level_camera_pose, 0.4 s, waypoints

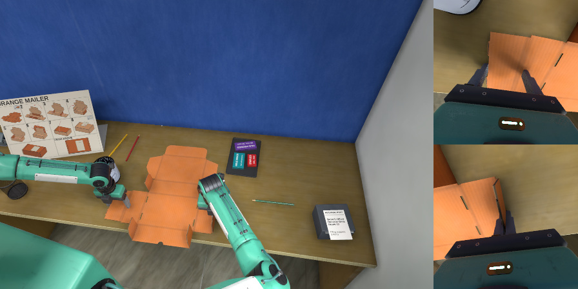R -48 1074 559, 2 100 -1, 99 -2 -15, 2. L -452 1079 619, 4 100 -1, 99 -5 -15, 77. Base. Camera 1094, -3 76 65, 100 4 0
R488768390502600499599498485002 L387770405504600499599495485077 B500500500

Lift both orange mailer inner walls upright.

R487768390501600500599499485000 L389765404510599498598490484070
